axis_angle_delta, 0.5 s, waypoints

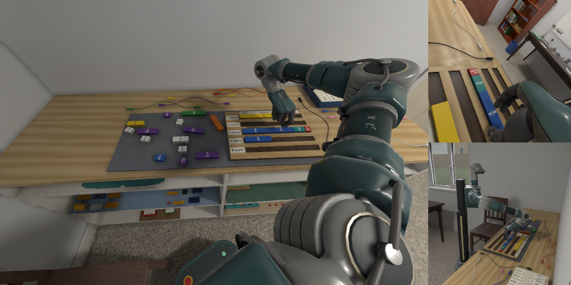R 378 -537 68, -6 -1 -100, -99 -13 6, 33, tips 15 23 124, 24 71 125, 7 71 126, -10 40 66, -22 39 59. Base. Head -32 52. Camera 116 -46 540, 52 -32 -79, -53 -85 0

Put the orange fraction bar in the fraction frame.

position: 9.7 11.8 0.0; rotation: 0.02 -0.01 1.00 43.4; thumb: -0.1 0.1 0.0; index: 0.0 0.0 0.0; middle: 0.0 0.0 0.0; ring: 0.0 0.0 0.0; little: 0.0 0.0 0.0
base: 0.0 0.0 0.0
